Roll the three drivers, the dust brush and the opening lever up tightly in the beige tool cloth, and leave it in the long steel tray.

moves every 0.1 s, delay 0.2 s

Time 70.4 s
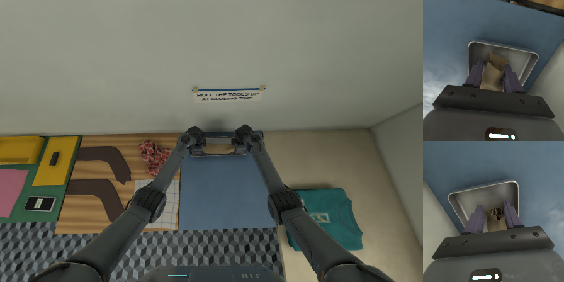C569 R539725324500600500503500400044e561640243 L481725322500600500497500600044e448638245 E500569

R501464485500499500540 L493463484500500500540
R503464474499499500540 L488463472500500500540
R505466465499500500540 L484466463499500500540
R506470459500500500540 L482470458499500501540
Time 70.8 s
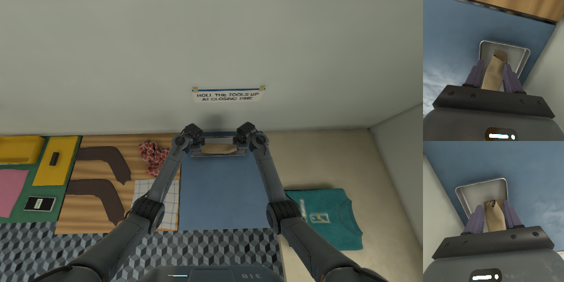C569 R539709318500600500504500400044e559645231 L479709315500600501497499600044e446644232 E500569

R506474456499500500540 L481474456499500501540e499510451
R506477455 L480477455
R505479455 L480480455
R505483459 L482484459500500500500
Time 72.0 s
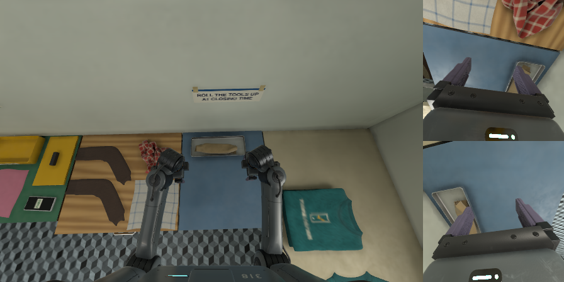C569 R544691285500600500503500400093e547648198 L464691282500600500497500600094e446649196 E500569

hold
hold
hold
hold
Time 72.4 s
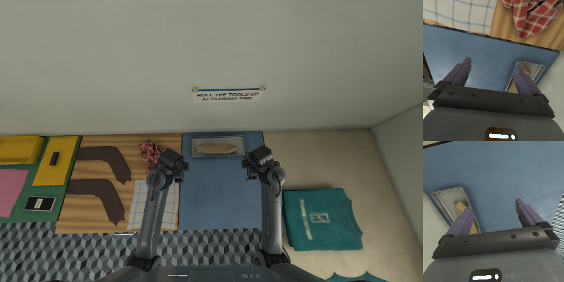C569 R544691285500600500503500400093e547648198 L464691282500600500497500600094e446649196 E500569

hold
hold
hold
hold
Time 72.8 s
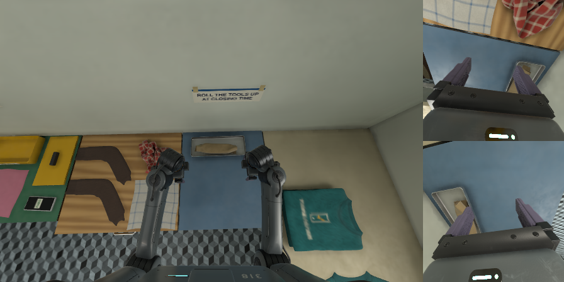C569 R544691285500600500503500400093e547648198 L464691282500600500497500600094e446649196 E500569

done
